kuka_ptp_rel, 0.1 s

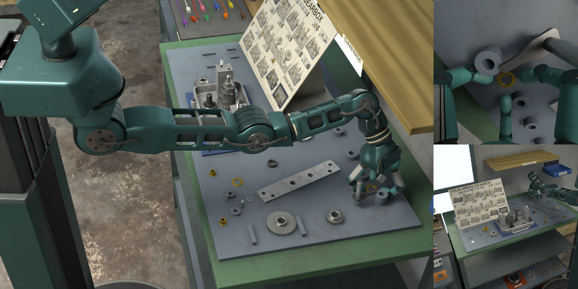R joints -16 70 33 -32 -79 -126, 708 124 877, 0 0 -100, -79 61 0, 42, tips 0 -29 136, 26 15 136, -25 14 137. Torso joints 531. Base. Camera 385 -923 1941, -5 75 -66, 100 6 -1

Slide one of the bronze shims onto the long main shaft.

PTP_REL {A1 0.01, A2 -0.09, A3 -0.56, A4 -0.07, A5 0.55, A6 0.34}
GRIP(34.6)
SET_thumb({thumb_x 0.0, thumb_y 2.8, thumb_z 0.0})
SET_index({index_x -2.1, index_y -1.2, index_z 0.0})
SET_middle({middle_x 2.2, middle_y -1.3, middle_z 0.0})
